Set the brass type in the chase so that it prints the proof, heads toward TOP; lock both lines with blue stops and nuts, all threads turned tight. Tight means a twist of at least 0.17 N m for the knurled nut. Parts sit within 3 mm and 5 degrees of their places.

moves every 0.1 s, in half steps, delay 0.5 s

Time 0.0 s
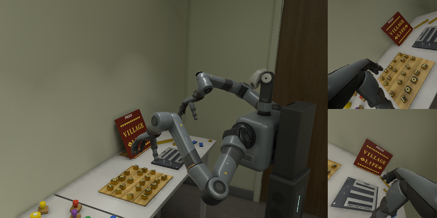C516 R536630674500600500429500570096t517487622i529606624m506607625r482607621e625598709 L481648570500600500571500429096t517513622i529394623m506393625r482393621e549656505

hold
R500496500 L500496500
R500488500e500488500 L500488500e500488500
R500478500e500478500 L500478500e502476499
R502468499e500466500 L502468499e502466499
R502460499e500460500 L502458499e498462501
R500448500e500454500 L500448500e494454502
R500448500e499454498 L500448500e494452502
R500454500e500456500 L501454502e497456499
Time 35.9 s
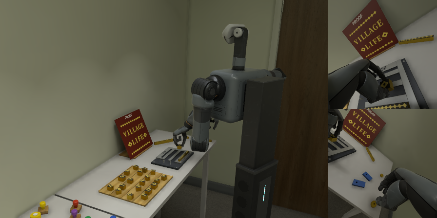C516 R586675754498600501410498544016t517531624i525563625m506563625r487541567e680577721 L529687698506600496599494485010t517472624i525435625m506455563r486458557e546646606

hold
L503500500501506498500
L507502501501512498500
L506504500500510500500
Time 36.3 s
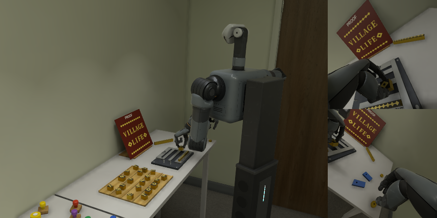C516 R586675754498600501410498544016t517531624i525563625m506563625r487541567e680577721 L530690700506600496598493482010t517472624i525435625m506455563r486458557e543646607

L502508501
L500510500
L500510500
L500510500
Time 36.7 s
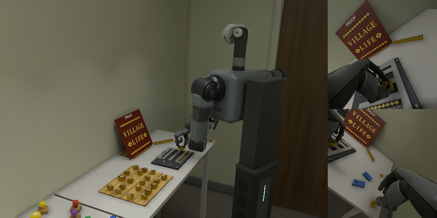C516 R586675754498600501410498544016t517531624i525563625m506563625r487541567e680577721 L531691700507600496598493479010t517472624i525435625m506455563r486458557e543646607

L499510502
L500510503
L499508502
L500506503503500503500t501488497r500499500
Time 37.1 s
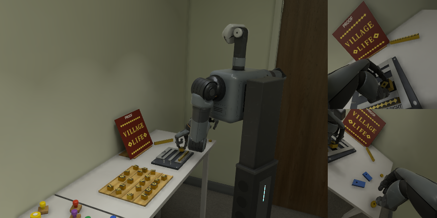C516 R586675754498600501410498544016t517531624i525563625m506563625r487541567e680577721 L531693700506600496597493476010t517472624i525435625m506455563r486458557e543646606

L503506503505500507500
L506508500507500511500
L504510498505500512500
L503508497505500509500
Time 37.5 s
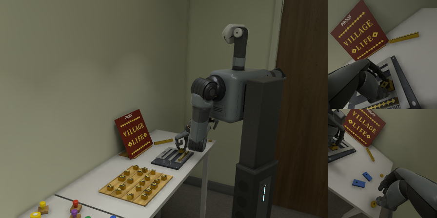C516 R586675754498600501410498544016t517531624i525563625m506563625r487541567e680577721 L531695700506600496597493476010t517472624i525435625m506455563r486458557e543646607

L503504500503500505500
hold
L500500500
hold
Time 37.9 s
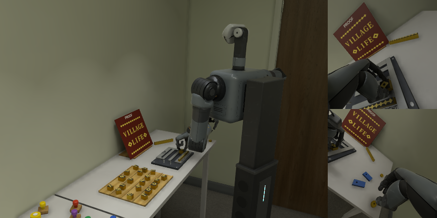C516 R586675754498600501410498544016t517531624i525563625m506563625r487541567e680577721 L532697701500600499597499476010t516472624i525435625m506455563r486457556e543646606

Lt502493498i500507498
Lt500499500i500501500
Lt500501500i500499500
Lt500501500i500499500
Lt500502500i500498500
Lt500503500i500498500
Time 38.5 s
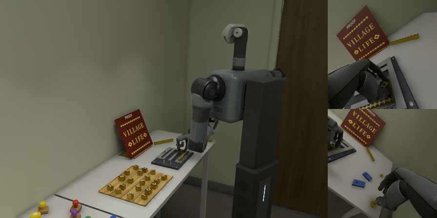C516 R586675754498600501410498544016t517531624i525563625m506563625r487541567e680577721 L532698700497600501597503476011t516472624i525434625m506455563r486457556e543646605

Lt500503500i500497500
Lt500503500i500499500
Lt500504500
hold
Lt500504500
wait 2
L501484498t500505501
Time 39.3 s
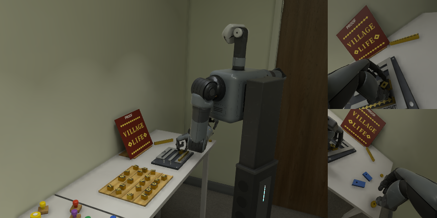C516 R586675754498600501410498544016t517531624i525563625m506563625r487541567e680577721 L532698700497600501597503476015t516474623i525431625m506455563r486457556e543646605

L500466494500502500500
L490452478500520500500t500503501
L479448456500538500500t500502500i500497500m500501505r500502504e439498430
L468464432502552501500t500501500m500502507r500503506e414488397
R497498497 L463484417502562501500t501500500m500501508r500503507e409472375
L462494411500566500500m500500506r500501506e412452366
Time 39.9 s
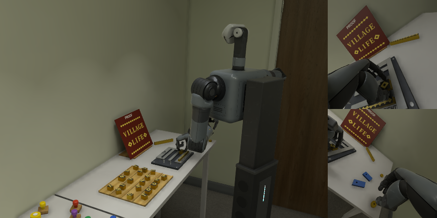C516 R586675754498600501410498544016t517531624i525563625m506563625r487541567e680577721 L532696700497600501597503476017t516476623i525431625m506455563r486457556e543646605

L464496409500564500500m500499505r500500504e412428371
L464498412500564500500
L463498414500564500500m500500502r500500502
L463498414500564500500r500500501
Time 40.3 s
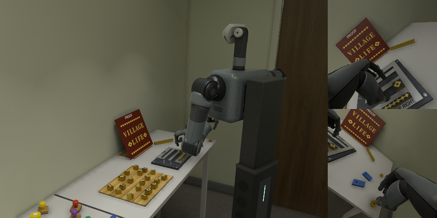C516 R587675754498600501410498544016t517531624i525563625m506563625r487541567e680577721 L528687692497600502588504453021t516480624i526429625m506456567r487459560e532645591

L462498411500566500500
L461498413500566500500
L463500414498564499500
L463500414498564499500
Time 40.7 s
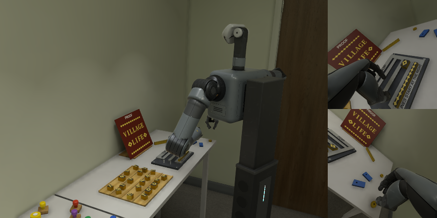C516 R586675754498600501410498544016t517531624i525563625m506563625r487541567e680577721 L521686672498600503556504417021t517479624i526428625m506456574r487460566e513631563

L463502414500564500500
L462502424500556500500
L464500434499546502500e471420538
L465498436499544502500e486450522
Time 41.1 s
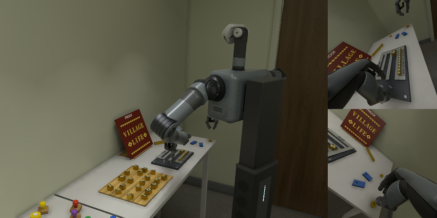C516 R586675754498600501410498544016t517531624i525563625m506563625r487541567e680577721 L513685653500600504510504401021t517479624i526428625m506456575r487460567e497601548

L468502423497554500500e493466515
L465504411497562500500
L459502408497564500500
L459504408497566500500
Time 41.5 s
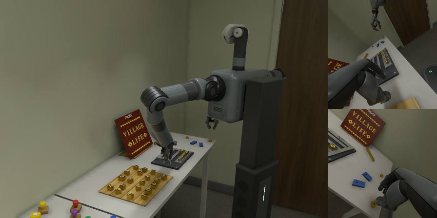C516 R586675754498600501410498544016t517531624i525563625m506563625r487541567e680577721 L506685636502600504465504407021t517479624i526428625m506456575r487460567e488574552

L460502411497566500500
L461502413497566500500
L458502413499566502500
L458504413497566503500
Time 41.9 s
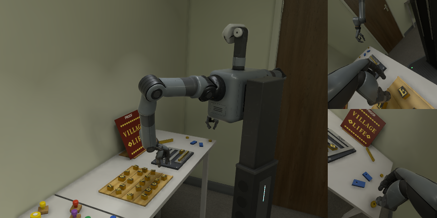C516 R586675754498600501410498544016t517531624i525563625m506563625r487541567e680577721 L499684620502600503432504427021t517479624i526428625m506456575r487460567e486565555

L460504411497566503500
L461504413497566503500
L463506419497562503500
L465512429499554502500
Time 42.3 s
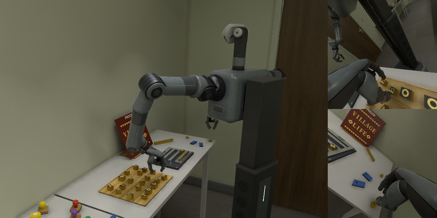C516 R586675754498600501410498544016t517531624i525563625m506563625r487541567e680577721 L492684600504600501406504467021t517479624i526428625m506456575r487460567e486564555

L476520451499538502500
L488522474499522502500
L495516491
hold
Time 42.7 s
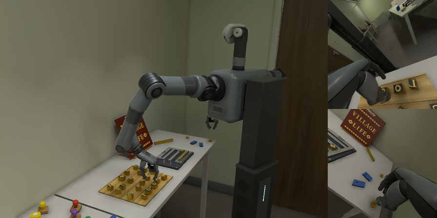C516 R586675754498600501410498544016t517531624i525563625m506563625r487541567e680577721 L484684581504600500401504515021t517479624i526428625m506456575r487460567e486563555

hold
L499500502
hold
hold
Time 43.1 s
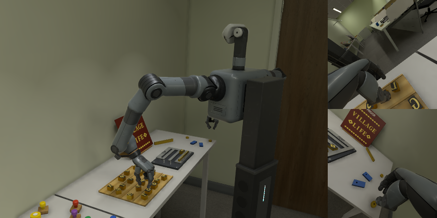C516 R586675754498600501410498544016t517531624i525563625m506563625r487541567e680577721 L479687569503600499410504543021t517479624i526428625m506456575r487460567e486565556

L499500502
hold
L499500502
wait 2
L504516495497500500500
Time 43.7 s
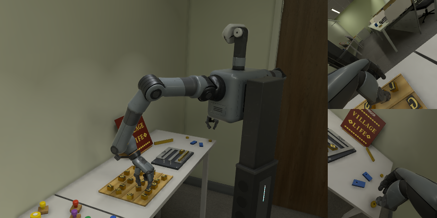C516 R586675754498600501410498544016t517531624i525563625m506563625r487541567e680577721 L479688569503600498410503543021t517479624i526428625m506456575r487460567e485565556

L506530490496500499500
L507538488497500497500
L505538491498500499500
L504532495
L501522498
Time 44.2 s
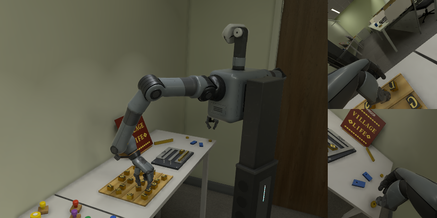C516 R586675754498600501410498544016t517531624i525563625m506563625r487541567e680577721 L478688569503600498410503543021t517479624i526428625m506456575r487460567e485566556

L501510498
hold
hold
L500500500t500495500i500503500
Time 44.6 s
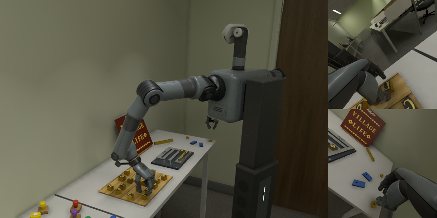C516 R586675754498600501410498544016t517531624i525563625m506563625r487541567e680577721 L480696567504600496410505543021t517479624i526428625m506456575r487460567e484572558

Lt500493500i500505500
Li500505500
Lt500494500i500505500
Lt500500499i500505500
Lt500498499i500502499
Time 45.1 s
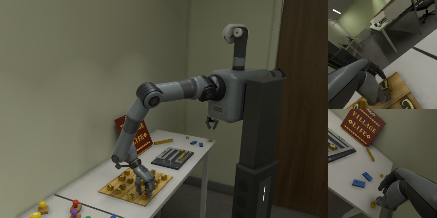C516 R586675754498600501410498544016t517531624i525563625m506563625r487541567e680577721 L480698567504600496410505543021t517479624i526428625m506456575r487460567e483574558

Lt500494498i499505498m500500499r500500499
Lt501488497i500507497m500500497r500500497
Lt501488497i499510497
Lm500500497r500500497
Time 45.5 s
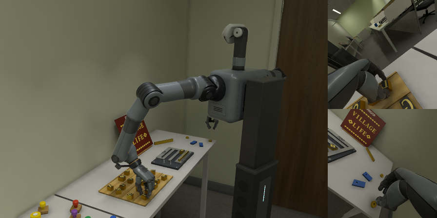C516 R586675754498600501410498544016t517531624i525563625m506563625r487541567e680577721 L480698567504600496410505543012t517473624i525433625m506456575r487460567e483574558

Lt502490498m500500497r500500497
Lm500500497r500500497
Lm500500497r500500497
hold
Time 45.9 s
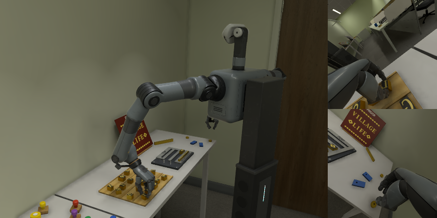C516 R586675754498600501410498544016t517531624i525563625m506563625r487541567e680577721 L480698567504600496410505543010t516472623i525435624m506456573r487460565e483574558

Lt503490498m500500497r500499497
hold
L503498500
Lm500500497r500499498
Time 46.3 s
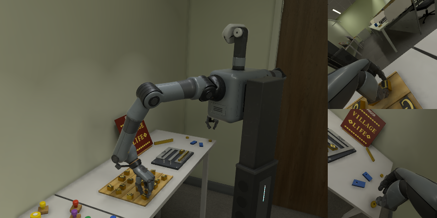C516 R586675754498600501410498544016t517531624i525563625m506563625r487541567e680577721 L480698567504600496410505543010t516471623i525435624m506456569r487460561e483574558

hold
hold
L500486500
L500468500498498499500
L502450510500486500500
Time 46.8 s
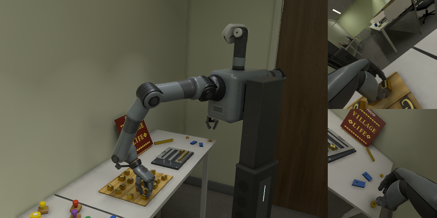C516 R586675754498600501410498544016t517531624i525563625m506563625r487541567e680577721 L480698567504600496410505543010t517471624i525435624m506456566r487459558e483574558

L511440525502470501500
L520450551502452501500
L528470573500440500500
L531488584500434500500
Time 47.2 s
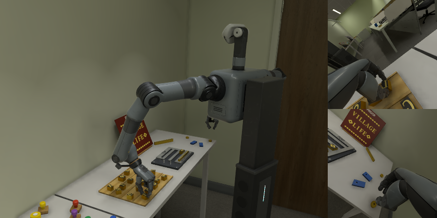C516 R586675754498600501410498544016t517531624i525563625m506563625r487541567e680577721 L480697567504600496410505543010t517471624i525435624m506456564r487458557e484573558

L532498587502432501500
L536500588503432503500
L536500588502434501500
L536500588502434501500
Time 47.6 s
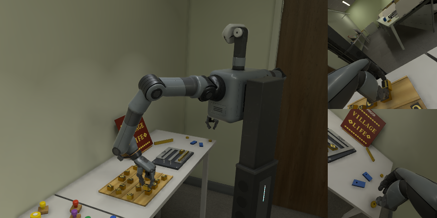C516 R586675754498600501410498544016t517531624i525563625m506563625r487541567e680577721 L482686573503600497403504523010t517471624i525435624m506456564r487458557e486564555

L536500588502434501500
L536500588500434503500
L533500588500434503500
L529500577500442503500
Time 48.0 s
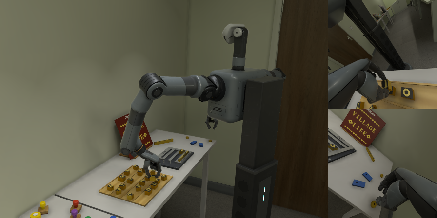C516 R586675754498600501410498544016t517531624i525563625m506563625r487541567e680577721 L489685591503600498403502475010t517471624i525435624m506456564r487458557e487563554

L526500566500450503500
L525502560502456501500
L523502548500462500500
L519500539497468500500
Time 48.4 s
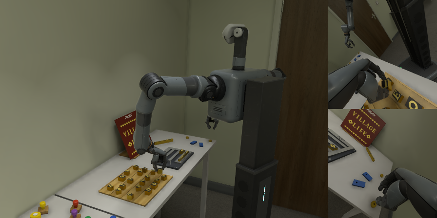C516 R586675754498600501410498544016t517531624i525563625m506563625r487541567e680577721 L497685611502600499427501432010t517471624i525435624m506456564r487458557e487563554

L515500538499472502500
L513500537500472503500e522554474
L518500547499464502500e527572473
L524500567499450502500
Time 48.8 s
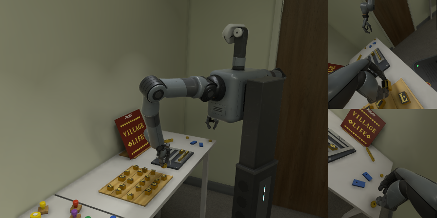C516 R586675754498600501410498544016t517531624i525563625m506563625r487541567e680577721 L502685626501600499458500409010t517471624i525435624m506456564r487458557e487567553

L530498583499438502500
L533498588499434502500
L533500591499434502500
L533500591499434502500
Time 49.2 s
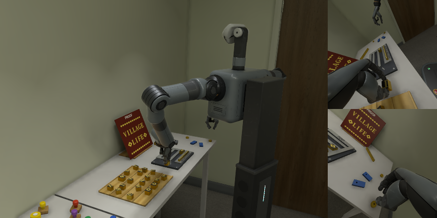C516 R586675754498600501410498544016t517531624i525563625m506563625r487541567e680577721 L506686634501600498479498402010t517471624i525435624m506456564r487458557e491577548

L536500591497434500500e573636590
L538498592498434499500e572618610
L537498593500434500500e576598624
L536500591498434499500e578576631
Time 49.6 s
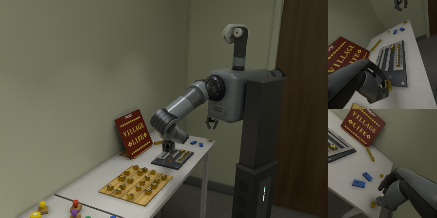C516 R586674754498600501410498544016t517531624i525563625m506563625r487541567e680577721 L512686650502600496522496402010t517471624i525435624m506456564r487458557e501604546

L536502588498436499500
L536508582497440500500e559530628
L528516566499452502500e542512603
L516522540500470500500e525504560
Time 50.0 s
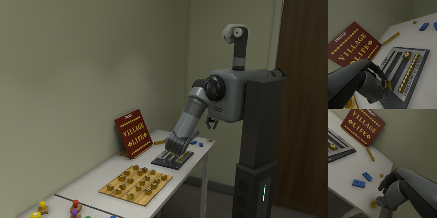C516 R586675754498600501410498544016t517531624i525563625m506563625r487541567e680577721 L519686669504600496566494425010t517471624i525435624m506456564r487458557e517633564

L506522515501484498500
hold
hold
hold
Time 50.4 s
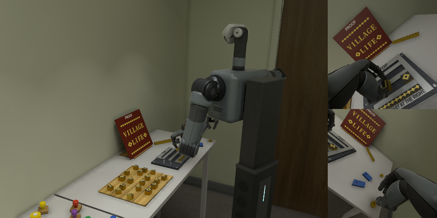C516 R586675754498600501410498544016t517531624i525563625m506563625r487541567e680577721 L526687688507600496593492464010t517471624i525435624m506456564r487458557e532645592

L502500501
L502502501500500500500
L500506500500498500500
L498508499502498501500
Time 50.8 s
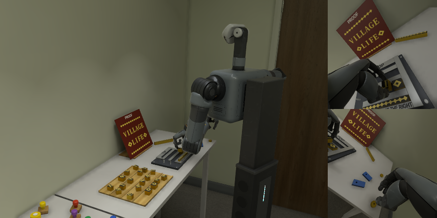C516 R586675754498600501410498544016t517531624i525563625m506563625r487541567e680577721 L528691694507600498597492479010t517471624i525435624m506456564r487458557e536646600

L500510500502498501500
L500510500
L502510501
L500510500
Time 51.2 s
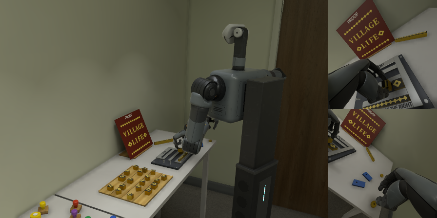C516 R586675754498600501410498544016t517531624i525563625m506563625r487541567e680577721 L529691694507600498597492479010t517471624i525435624m506456564r487458557e536646600

L499510502
L497508503
L502506504502500504500
L504506501505500509500
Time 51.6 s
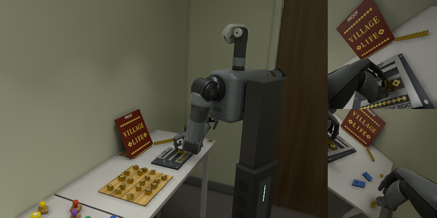C516 R586675754498600501410498544016t517531624i525563625m506563625r487541567e680577721 L528694694507600498598493480010t517471624i525435624m506456564r487458557e536646600

L506508500507500511500
L506510500507500511500
L504508498504500508500
L503502500502500504500
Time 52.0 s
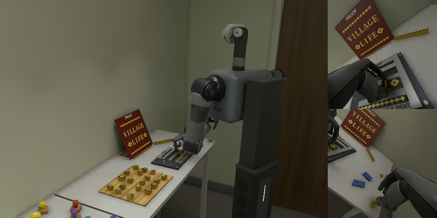C516 R586675754498600501410498544016t517531624i525563625m506563625r487541567e680577721 L528696694507600498598493480010t517471624i525435624m506456564r487458557e536646600

L502502501
hold
L500500500
hold
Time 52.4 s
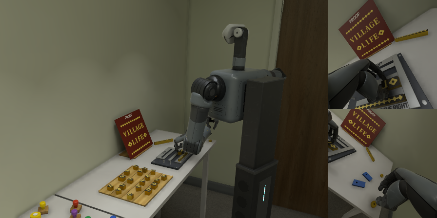C516 R586675754498600501410498544016t517531624i525563625m506563625r487541567e680577721 L529698694500600502598501480010t516471624i525435624m506456564r487458557e537646600

hold
hold
hold
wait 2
Lt504490497m500499500r500499500
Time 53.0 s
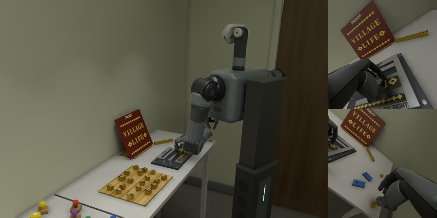C516 R586675754498600501410498544016t517531624i525563625m506563625r487541567e680577721 L529698694498600503598503480010t516471624i525435625m506456564r487458557e537646599

hold
Lt502494499i499506499
Lt500499500i500501500m500501500r500501500
Lt499501500i500499500m500501500
L500500500t500502500i500499500
Lt500502500i500498500
Lt500502500i500498500
Lt500502500
Lt500503500
Li500501499
hold
Lt500503501i500501500
Lt500504501
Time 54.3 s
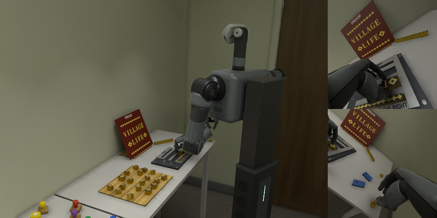C516 R586675754498600501410498544016t517531624i525563625m506563625r487541567e680577721 L529698694498600503598503480013t516473623i525432625m506456563r487458556e537646599

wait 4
Lt499504500
L501498498
L501486498
L497470497t499504500
L481454482
L462444461t500503500i500498500m500500503r500501503
L444460440499502502500i500497500m500500506r500501505
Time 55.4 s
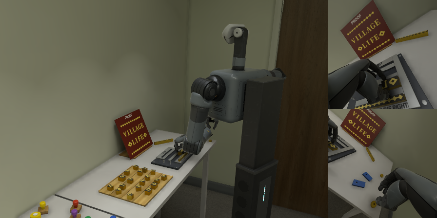C516 R586675754498600501410498544016t517531624i525563625m506563625r487541567e680577721 L529698694498600503598503480013t517474624i525432625m506456563r487458556e537646599

L430482425t500501500i500497500m500500506r500502506e463488422
L423494420i500498500m500500506r500501506e460480414
L423496420498502499500m500500506r500500505e465474414
L426496420t501500500i500499500e470470415
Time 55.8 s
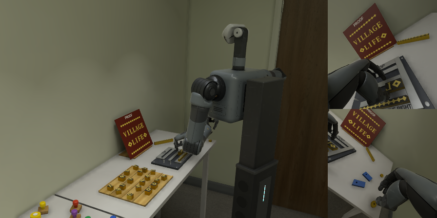C516 R586675754498600501410498544016t517531624i525563625m506563625r487541567e680577721 L528692693498600503598503480017t516478624i525432625m506456563r487458556e536646597

L426496420499502502500r500500502e473464417
L425496421r500500501e476456420
L423496420499502502500r500500501e477450421
L423498420e481446424
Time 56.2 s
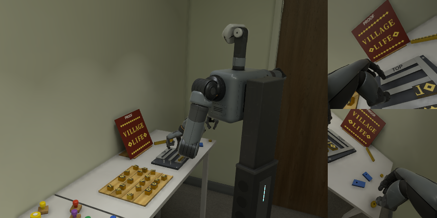C516 R586675754498600501410498544016t517531624i525563625m506563625r487541567e680577721 L514686678497600503598503479020t516480624i526429625m506456570r487460563e529643582

L425498421e484444429
L430498425499502502500e487444437
L436504430e490448447
L453512450e494464466
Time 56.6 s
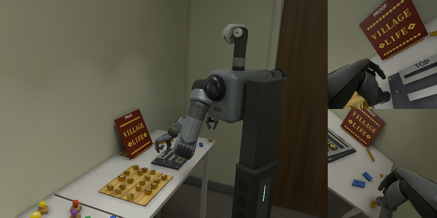C516 R586675754498600501410498544016t517531624i525563625m506563625r487541567e680577721 L498685661498600502597503477021t517480624i526428625m506457574r487460566e523635563

L473520473
L489516488
hold
hold
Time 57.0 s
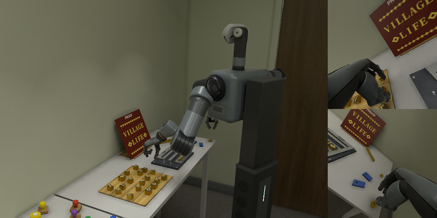C516 R586675754498600501410498544016t517531624i525563625m506563625r487541567e680577721 L482685643498600501597503476021t517480623i526428625m506456574r487460567e519623548

hold
L500516500
L500532500
L500540500500502500500
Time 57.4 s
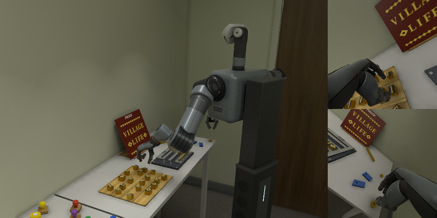C516 R586675754498600501410498544016t517531624i525563625m506563625r487541567e680577721 L475688636498600501597503476021t517480623i526428625m506456574r487460567e519619544

L502538501
L500532500
L500522500
L500512500
